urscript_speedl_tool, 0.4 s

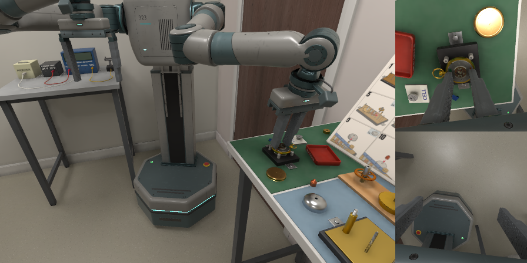R -320 183 685, 0 100 0, -99 0 10, 128. L 226 329 517, -6 98 20, -96 0 -28, 27. Camera 375, -1 49 87, 100 2 0

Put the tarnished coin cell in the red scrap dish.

speedl(in_tool([0.000, 0.000, 0.000, 0.00, 0.00, 0.00]), a=5) # right
rq_move(0) # right
speedl(in_tool([0.000, 0.001, 0.001, -0.02, -0.01, 0.00]), a=5) # left
rq_move(230) # left
